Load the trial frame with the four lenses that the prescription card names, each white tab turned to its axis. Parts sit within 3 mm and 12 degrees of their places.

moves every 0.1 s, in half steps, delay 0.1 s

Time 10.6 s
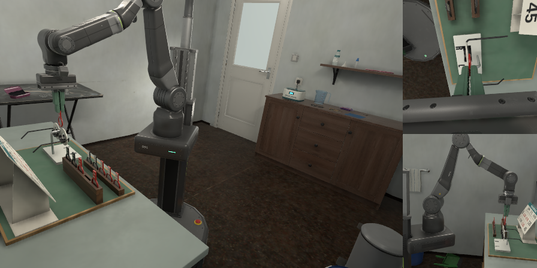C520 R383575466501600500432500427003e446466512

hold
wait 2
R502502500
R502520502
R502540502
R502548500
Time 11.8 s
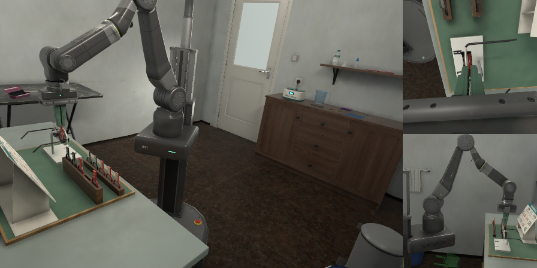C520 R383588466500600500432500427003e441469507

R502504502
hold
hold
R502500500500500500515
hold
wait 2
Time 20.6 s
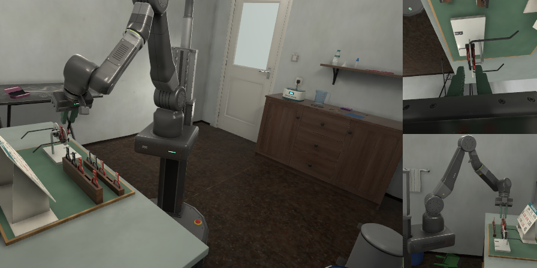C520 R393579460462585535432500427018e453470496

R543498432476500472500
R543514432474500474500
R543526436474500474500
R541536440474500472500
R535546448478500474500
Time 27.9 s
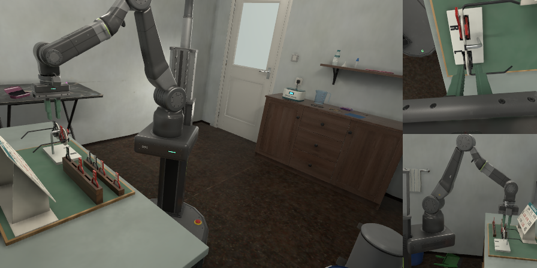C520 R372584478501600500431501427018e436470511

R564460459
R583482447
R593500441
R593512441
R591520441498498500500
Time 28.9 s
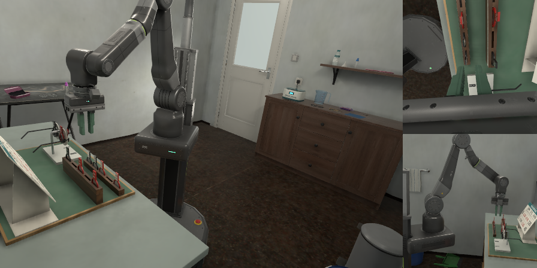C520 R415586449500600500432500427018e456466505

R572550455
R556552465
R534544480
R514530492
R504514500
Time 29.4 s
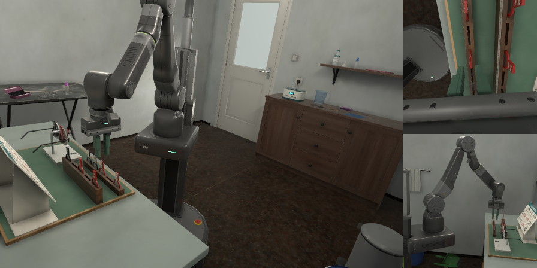C520 R430599439500600500432500427018e460471493

R502504502
hold
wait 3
R498498504
hold
hold
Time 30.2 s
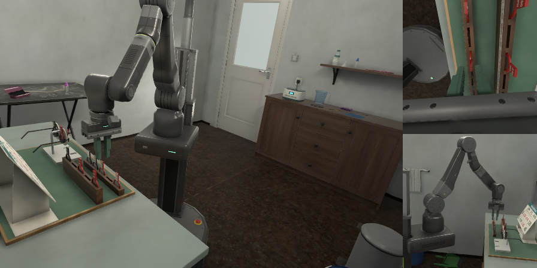C520 R430601439500600500432500427018e460472491

hold
R498512500
R498524500500502502500
R498524500
R500516502
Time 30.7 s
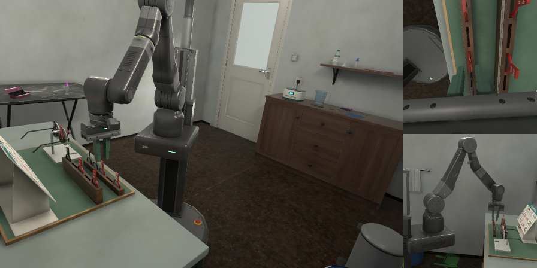C520 R430604439500600500431500427018e459473489

hold
hold
hold
R502500502500500500482
hold
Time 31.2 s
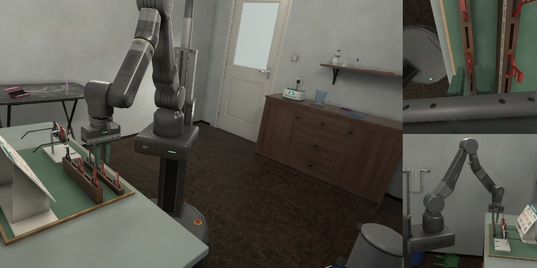C520 R429606439500600500431500427018e459474488

hold
R500498502
hold
hold
R500488502
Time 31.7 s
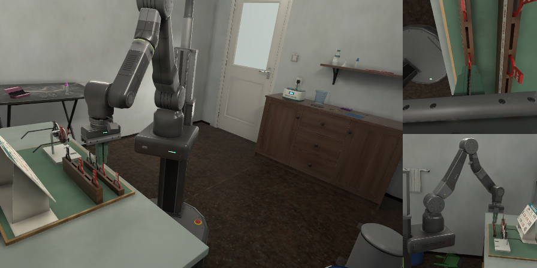C520 R429606439500600500431500427003e459474488

R500470502
R496448506498500498500
R488430512494500494500
R470424524490500490500
R450430539488500486500
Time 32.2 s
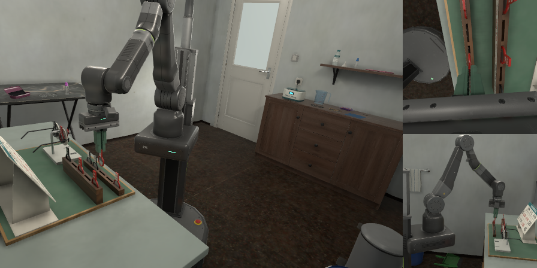C520 R427593441503600497431500427003e459469496

R435442549486500484500
R429452555484500484500
R425460559484500482500
R423464559484498482500
R423470559482498482500
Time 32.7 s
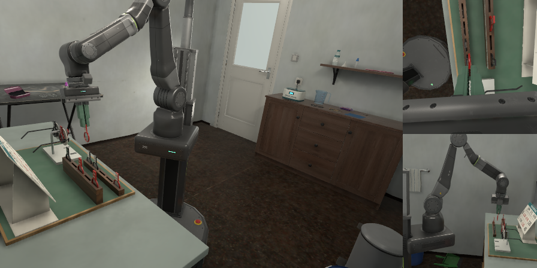C520 R409579454518597483431500427003e453464512

R423472559482500480500
R423476561484500480500
R421482561484500482500
R421486561484500482500
R421492563484500482500
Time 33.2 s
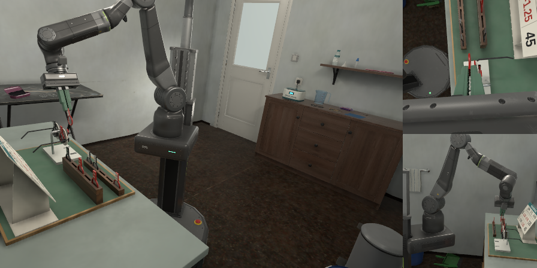C520 R387573471535588467432500427003e439466518

R427500559486500484500
R435510551488500488500
R454520536490500492500
R478524518494500494500
R494518506
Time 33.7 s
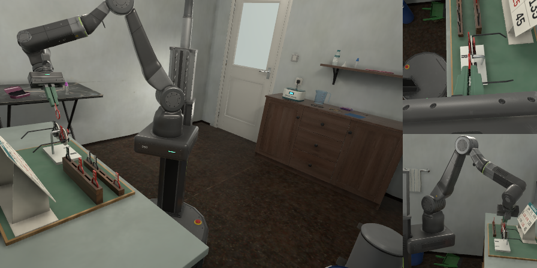C520 R369575484545578457432500427003e419474522

R500508502
hold
R502500500
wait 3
R504498500
R504498498
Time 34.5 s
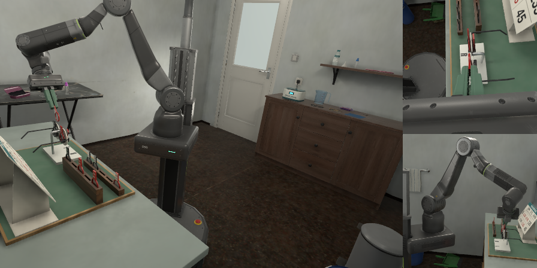C520 R369577484546578457432500427003e417476522

hold
hold
hold
R500520502
R500542504
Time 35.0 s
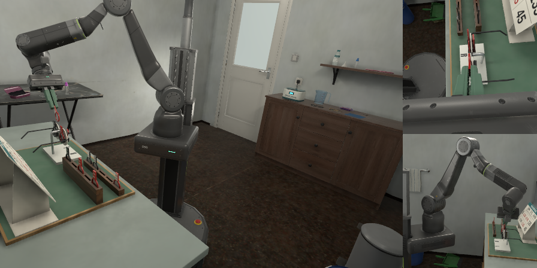C520 R369578484546578457432500427003e417476522

R500550504
R502546502
R502536500
R502526500
R502516500
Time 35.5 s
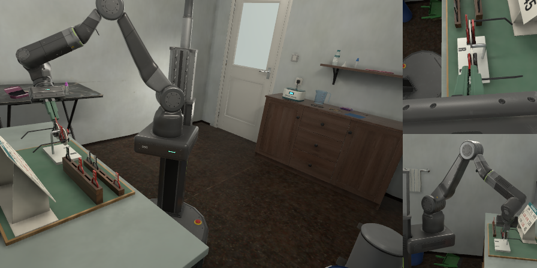C520 R369590484546578457432500427003e411480520

R502510500
R502504502
hold
R502500502
hold
R502500502502500500515
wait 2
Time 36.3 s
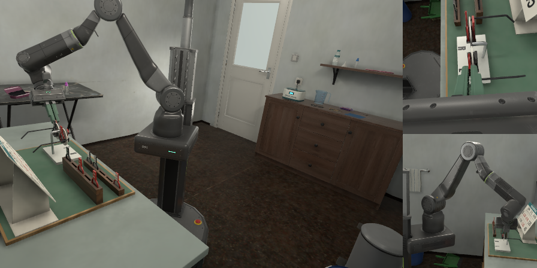C520 R369592484546578457432500427003e409481519

hold
R502498500
hold
R502496500
R502486500
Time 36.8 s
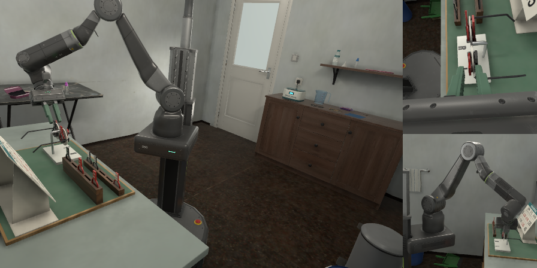C520 R369592484546578457432500427018e409481519

R502470500
R500446502
R496428506
R492424510
R492434510
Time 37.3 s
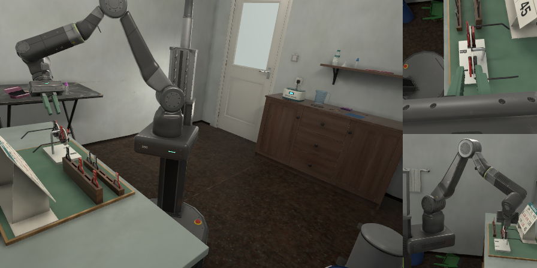C520 R368581485546578457432500427018e415477521

R492450508
R494466506
R498484504
hold
hold
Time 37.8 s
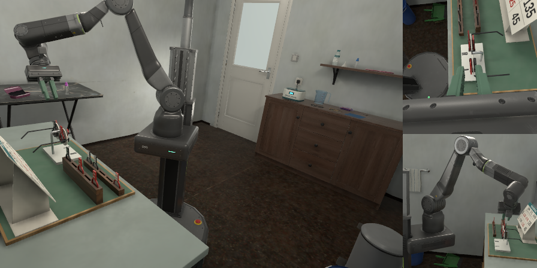C520 R366569487546578457432500427018e418474524

hold
hold
hold
hold
hold
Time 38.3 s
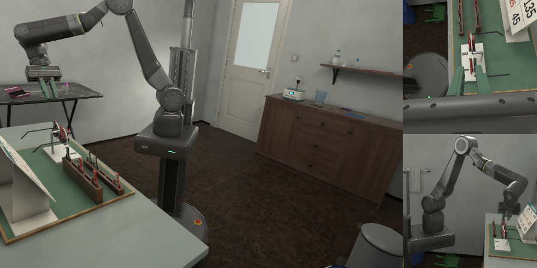C520 R366569487546578457432500427018e418474524

hold
hold
hold
hold
hold
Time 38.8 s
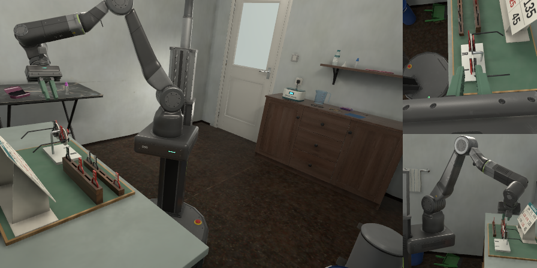C520 R366569487546578457432500427018e418474524

done
